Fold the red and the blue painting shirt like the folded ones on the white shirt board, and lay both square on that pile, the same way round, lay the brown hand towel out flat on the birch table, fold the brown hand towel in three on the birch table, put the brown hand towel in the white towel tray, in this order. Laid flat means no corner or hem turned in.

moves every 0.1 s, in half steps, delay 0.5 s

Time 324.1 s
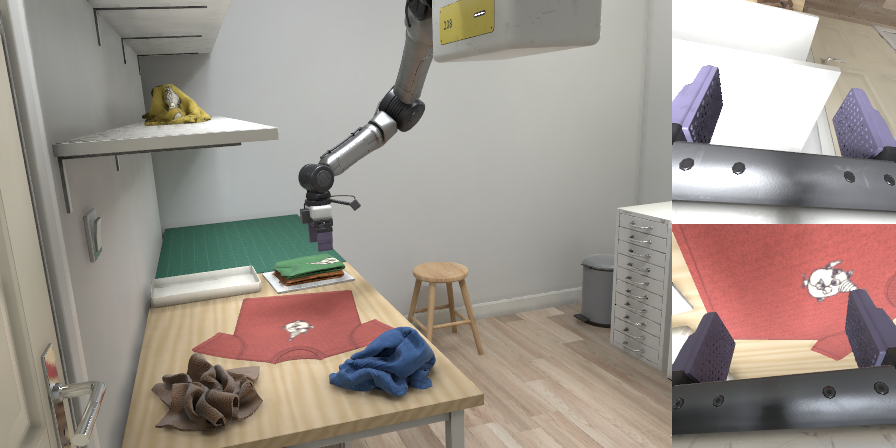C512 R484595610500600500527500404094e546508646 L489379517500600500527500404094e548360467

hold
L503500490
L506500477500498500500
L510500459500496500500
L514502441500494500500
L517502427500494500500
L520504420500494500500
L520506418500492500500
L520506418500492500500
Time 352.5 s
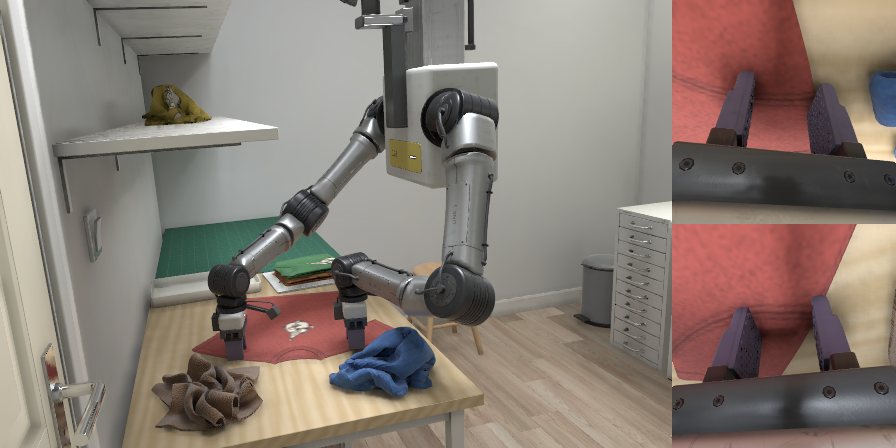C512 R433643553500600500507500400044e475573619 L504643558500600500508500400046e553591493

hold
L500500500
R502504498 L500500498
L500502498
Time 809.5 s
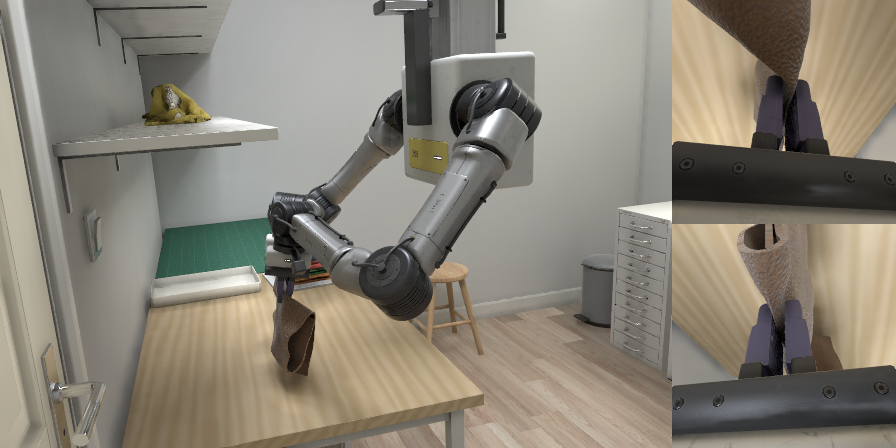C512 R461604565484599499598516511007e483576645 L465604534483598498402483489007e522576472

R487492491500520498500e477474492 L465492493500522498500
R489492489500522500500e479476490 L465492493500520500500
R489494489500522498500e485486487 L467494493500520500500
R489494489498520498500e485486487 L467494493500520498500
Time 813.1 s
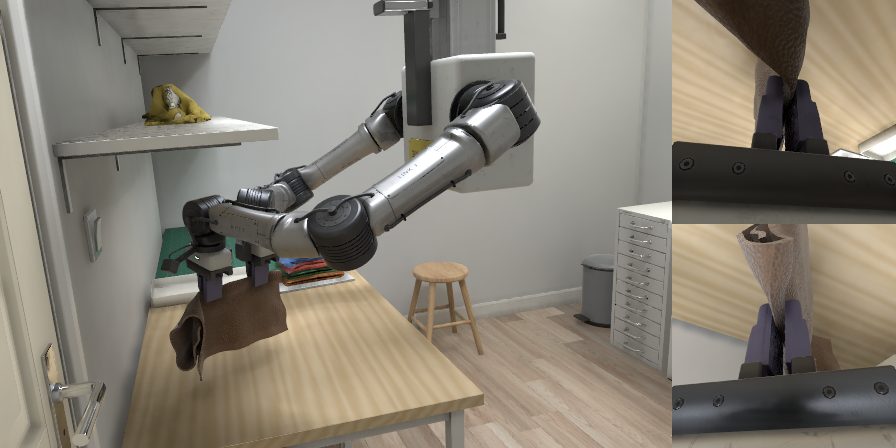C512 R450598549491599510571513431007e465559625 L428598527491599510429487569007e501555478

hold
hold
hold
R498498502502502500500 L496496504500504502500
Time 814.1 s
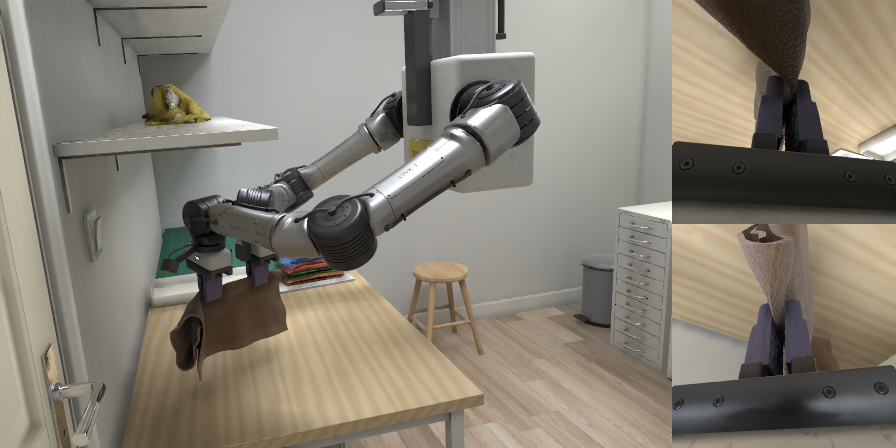C512 R450598549491599511570514430007e465559625 L428598527491599510430487570007e501554478

R491486511505514507500e488476501 L480486522507514507500
R491486511506512505500e490478501 L482488522506512505500
R491488511506512505500e490478499 L484488519506512505500
R491490507506510505500e492482499 L488490515504510504500
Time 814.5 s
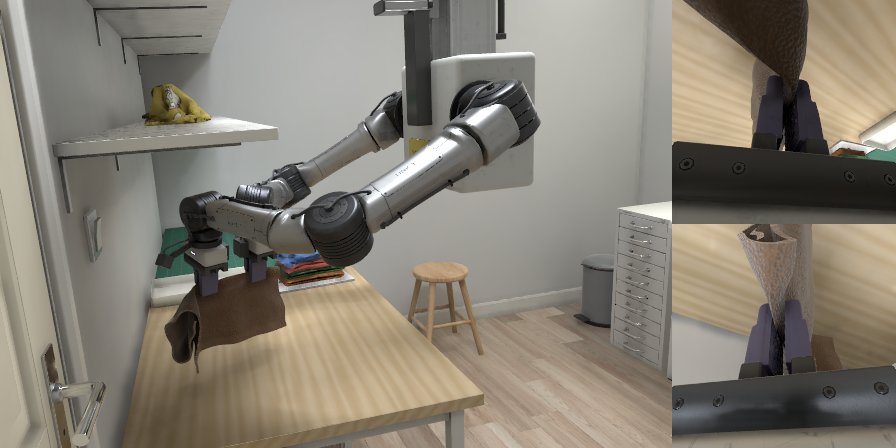C512 R448596551489598515565518426007e463555625 L425595531489598514436482574007e499553481

R496492504504506502500e492482499 L491492509504506504500
R498496502
hold
hold
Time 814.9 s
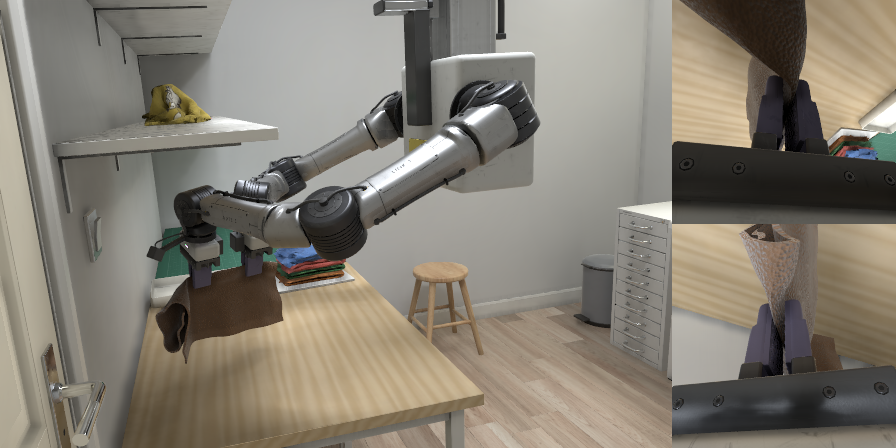C512 R446593553487597520556524421007e461550625 L421592536486597520444476579007e497551484

hold
B500499500
B500494498
L500500502 B500486496
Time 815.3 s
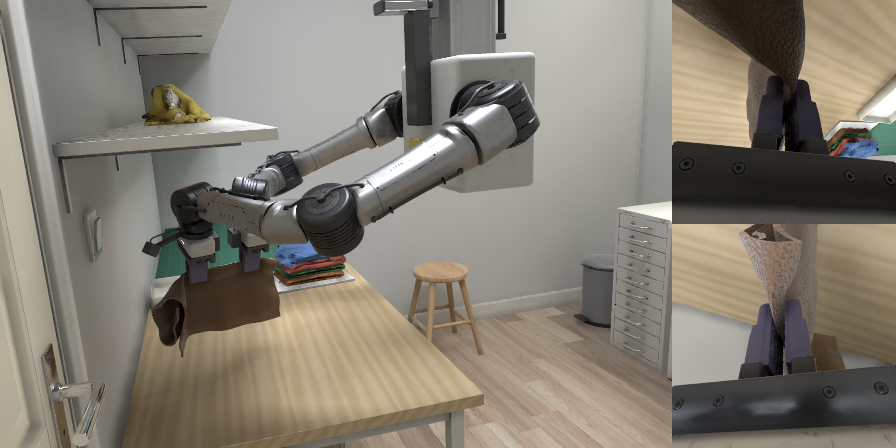C512 R445591555486596523552527419007e459547625 L419591538485596523449472581007e496550486

B500477495
B500469493
B500462491
B500456489
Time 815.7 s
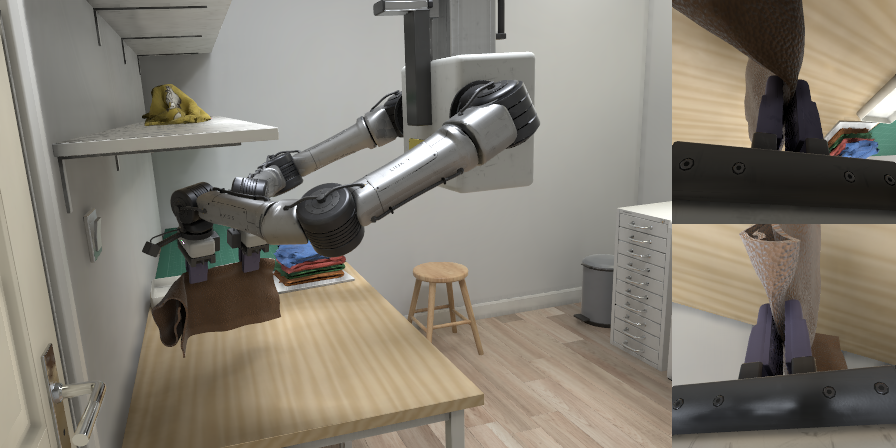C512 R445591555486596523552527419007e459547625 L419591538485596523449472581007e496550486

B500451488
B501445486
B503441485
B503437485
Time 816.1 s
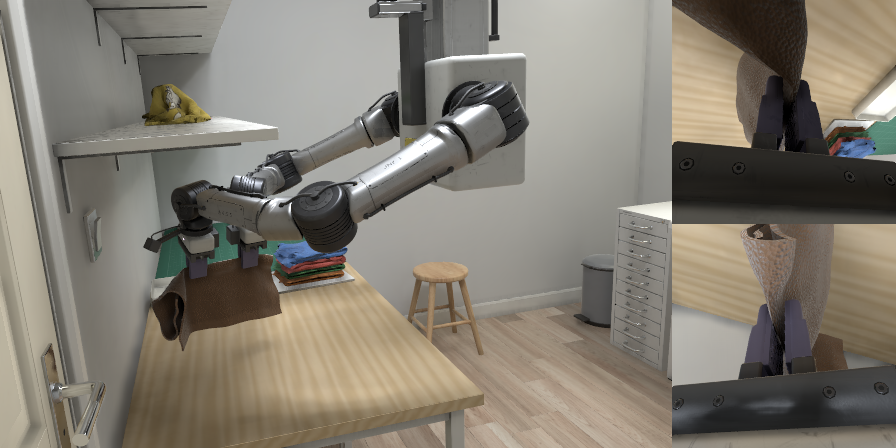C512 R442591565486596523551527418007e457547636 L416591549485596524450472582007e492550496

B503434484
B505432483
B506431483
R498498500 B506431483
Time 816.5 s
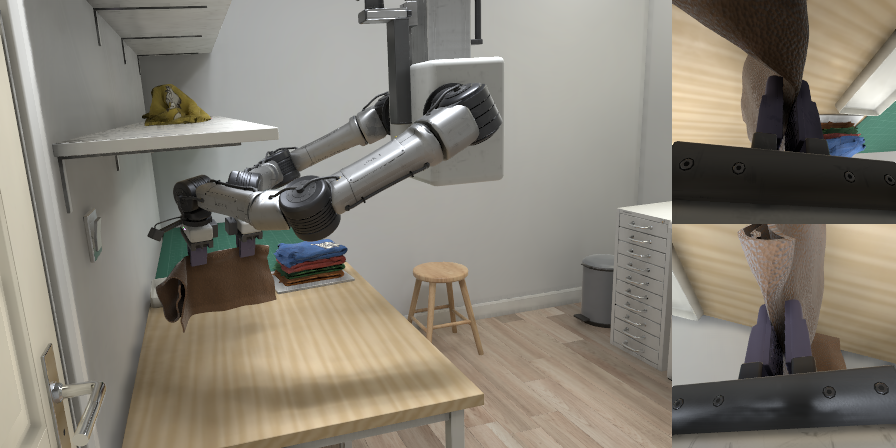C512 R437591591487596524548527416007e454547661 L410591576486596524453472584007e484550520

B507432483
B508434483
B508436484
B509439485
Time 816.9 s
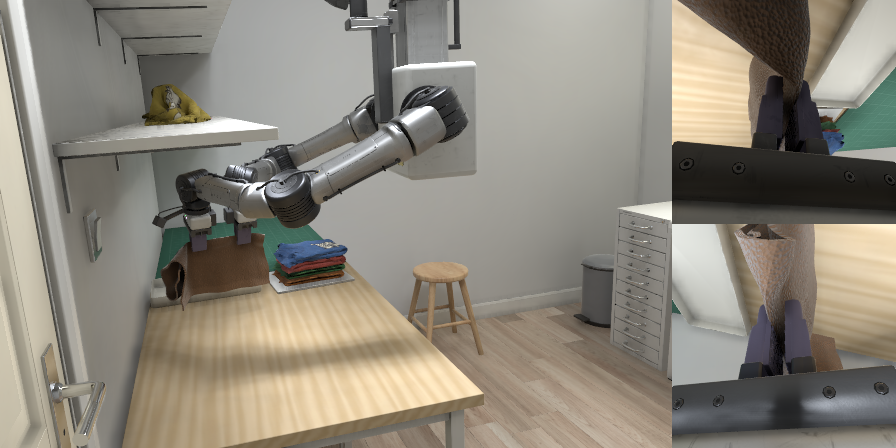C512 R429591625488596525544527414007e449547694 L401591611487596525457472586007e472551552

B509444486
B509449487
B509454488
B507460490
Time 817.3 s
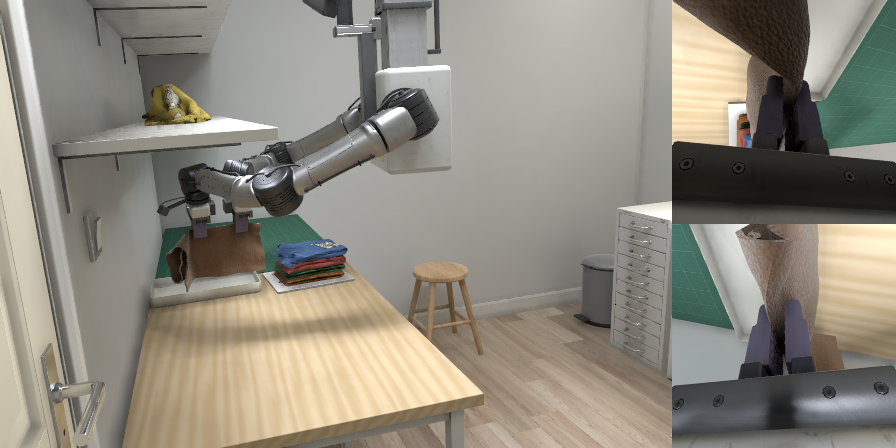C512 R421591661490596525539527412007e445547729 L392591649489596526462472588007e460550585

B506467492
B506475493
B504482495
B502489497
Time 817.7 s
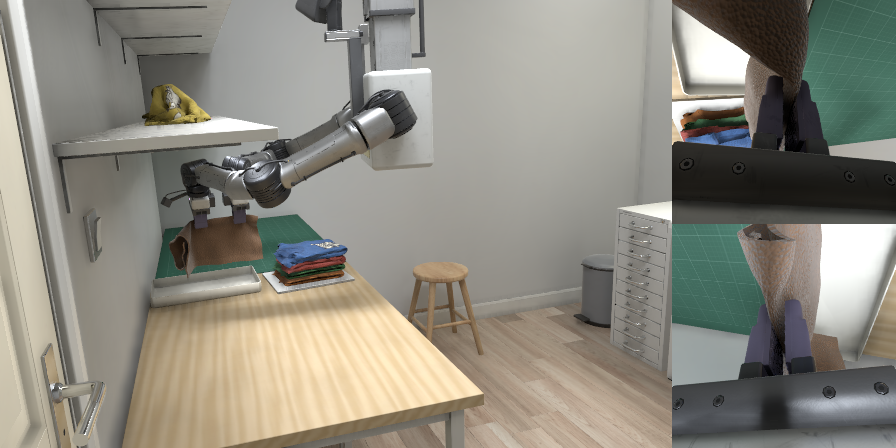C512 R414591692491596526535527410007e442547758 L385591681490596526466472590007e451550614

hold
hold
hold
hold
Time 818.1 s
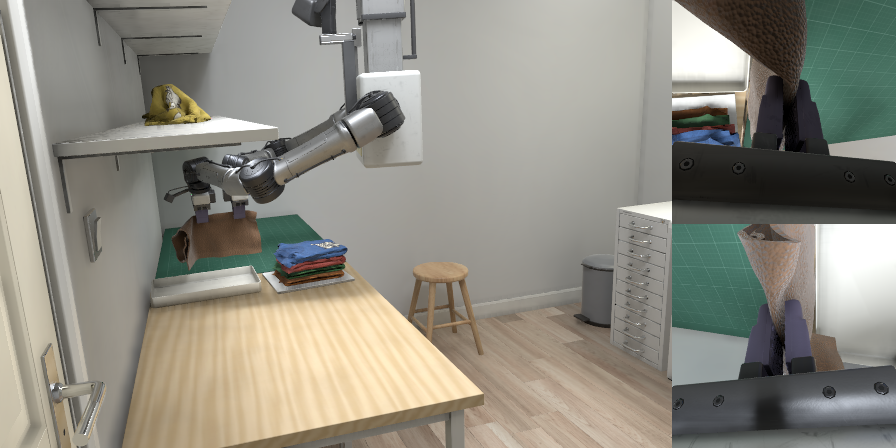C512 R410591710491596526533527410007e440547775 L381591700491596526468472591007e445550631

hold
hold
hold
hold
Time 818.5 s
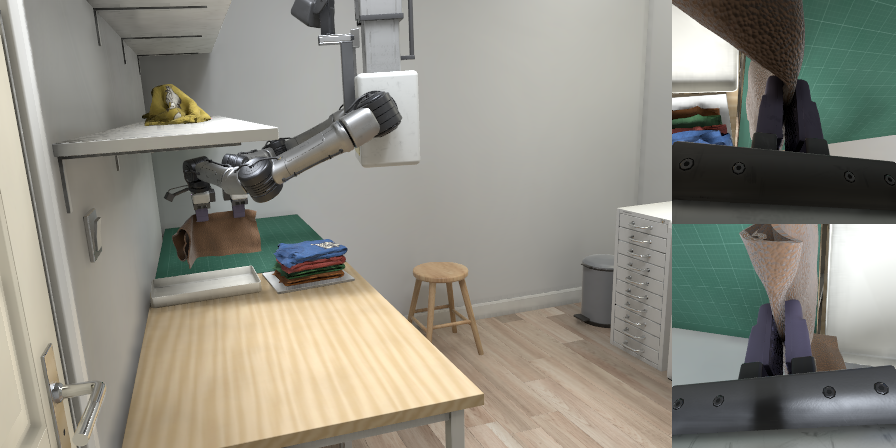C512 R410591713491596526532527409007e440547779 L380591703491596526469472591007e444550635

hold
hold
hold
hold
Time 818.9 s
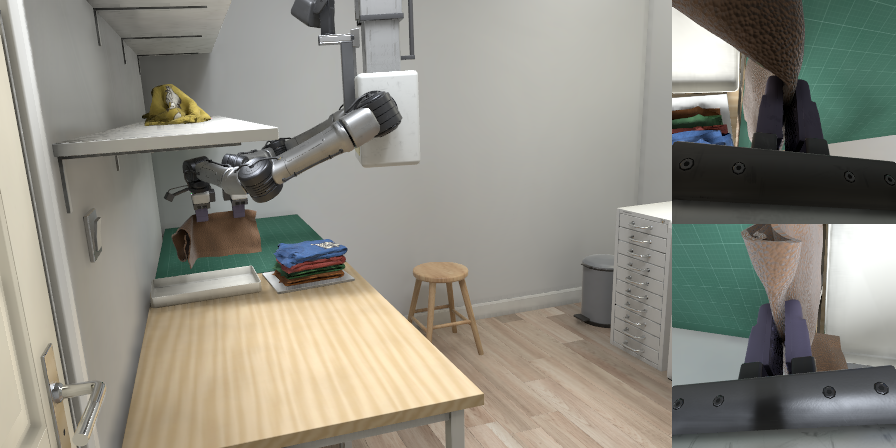C512 R410591713491596526532527409007e440547779 L380591703491596526469472591007e444550634

hold
hold
hold
hold
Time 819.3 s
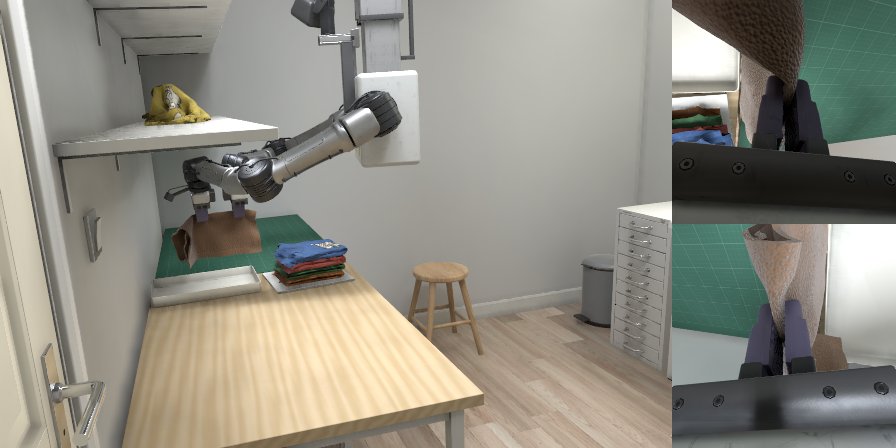C512 R410591713491596526532527409007e439547779 L380591703491596526469472591007e444550634

hold
hold
hold
hold
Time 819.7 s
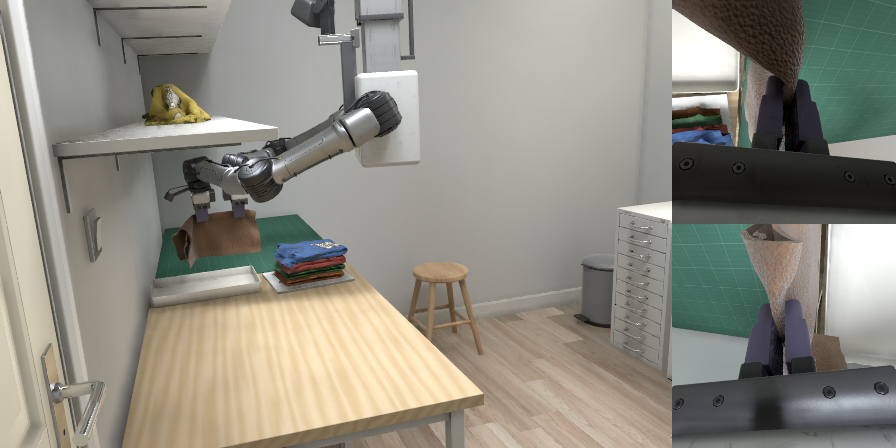C512 R410591713491596526532527409007e439547779 L380591703491596526469472591007e444550634

hold
hold
hold
hold
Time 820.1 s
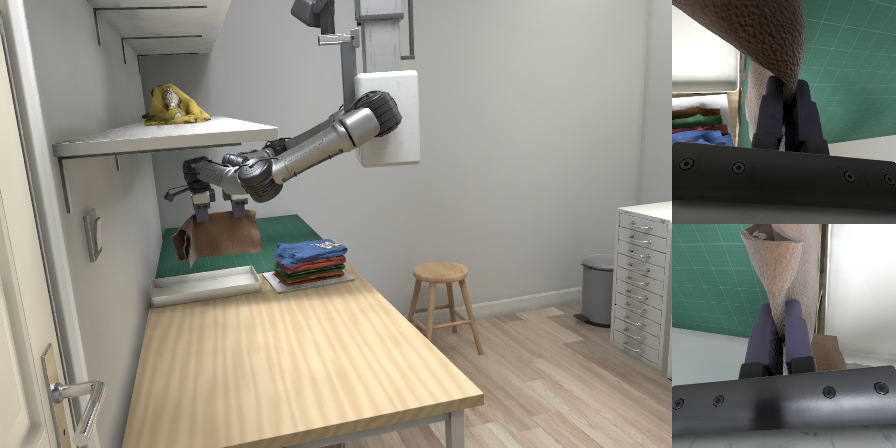C512 R410591713491596526532527409007e439547779 L380591703491596526469472591007e444550634

hold
hold
hold
hold
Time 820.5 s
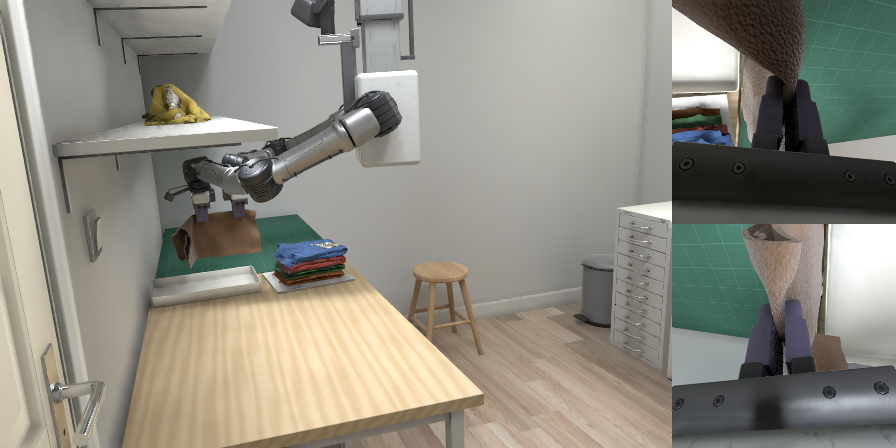C512 R410591713491596526532527409007e439547779 L380591703491596526469472591007e444550634

R492500501 L492500503
R483500504502502500500e492482497 L483500504502502500500
R475500508506502503500e486468495 L475500510506502503500
R469500509506504503500e489474493 L467500511506502503500
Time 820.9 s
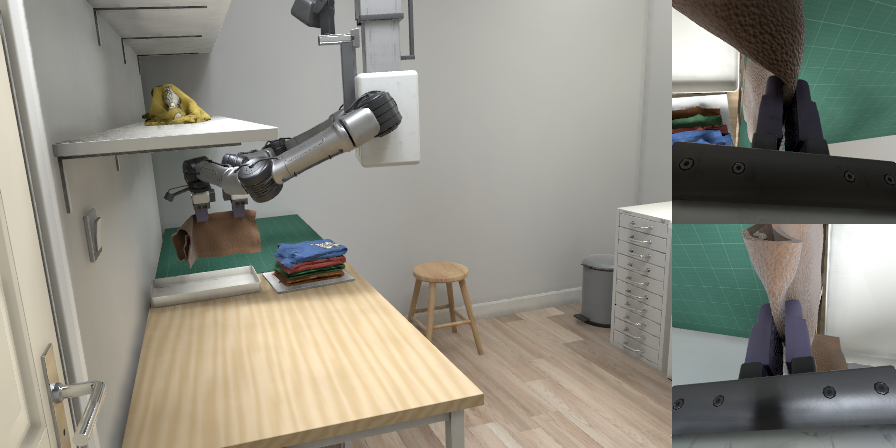C512 R410591713491596526532527409007e439547779 L380591703491596526469472591007e444550634

R463500512506504503500 L463500512506502503500
R459500512508504505500 L458500516508504503500
R461500510508502505500 L458500514508504503500
R467500509506502503500 L465500513506502503500
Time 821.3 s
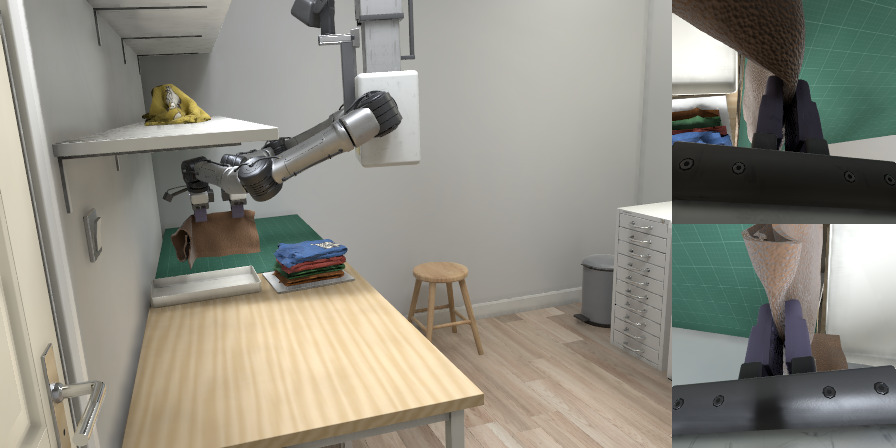C512 R408591714492596527532528409007e439545778 L379591704491596527469471591007e443550636

R475500508506502503500 L473500509
R481500506504502502500 L479500506502500502500
R490500503 L490500503502502502500
hold
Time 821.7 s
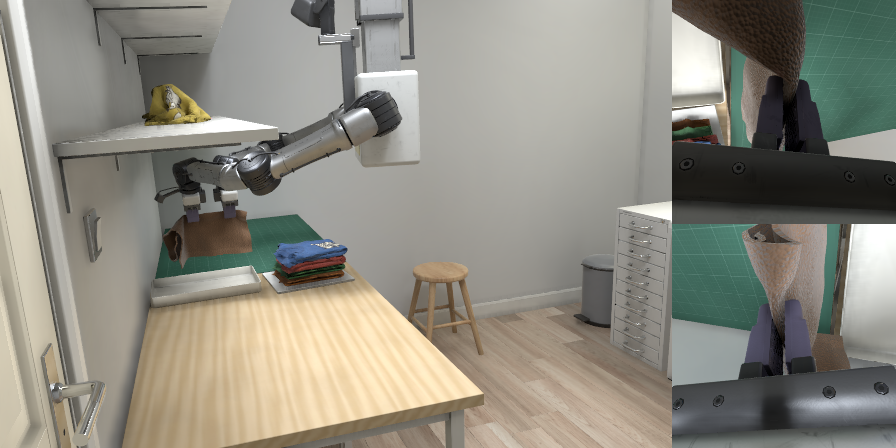C512 R400591716490594532529533410007e437541776 L371591707490594532471466590007e442546644

hold
hold
hold
R500508502e498506500 L498508500e500510496
